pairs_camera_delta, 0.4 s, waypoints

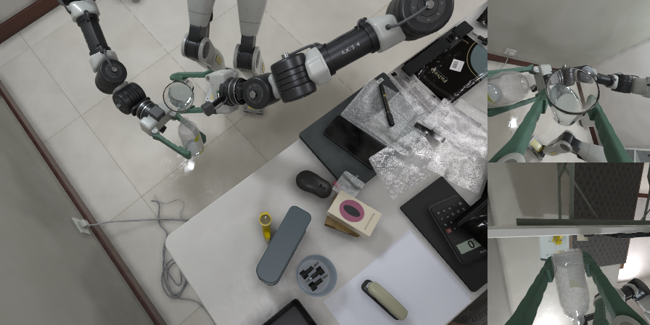R -142 -49 1040, 79 57 -21, 60 -70 38, 49. L -163 -182 964, -83 -8 55, -16 -91 -38, 71. Camera 985, -7 -32 -94

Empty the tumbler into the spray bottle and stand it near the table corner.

R: position x=+0 y=+0 z=+0 grip=-3 | L: position x=+1 y=+5 z=-3 rotation rx=+5.9 ry=-1.1 rz=-0.4 grip=-2
